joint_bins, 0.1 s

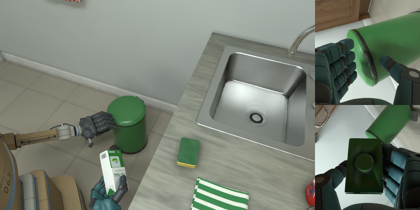R joints -5 5 112 77 -60 151, 462 -55 491, 51 82 -24, -72 26 -64, 55, tips 0 -47 180, 43 34 183, 14 34 183, -14 34 183, -43 34 183. L joints -9 12 99 -24 -13 27, 524 364 366, 90 14 -41, -43 14 -89, 55, tips 0 42 180, 43 -39 183, 14 -39 183, -14 -39 183, -43 -39 183. Torso joints 174. Camera 477 -531 1550, 24 60 -76, 93 -38 0

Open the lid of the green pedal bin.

128 128 128 128 128 128 65 128 128 128 128 128 128 128 128 128 128 128 128 128 128 128 130 129 132 132 121 127 90 128 128 128 128 128 128 128 128 128 128 128 128 128 128 128 128
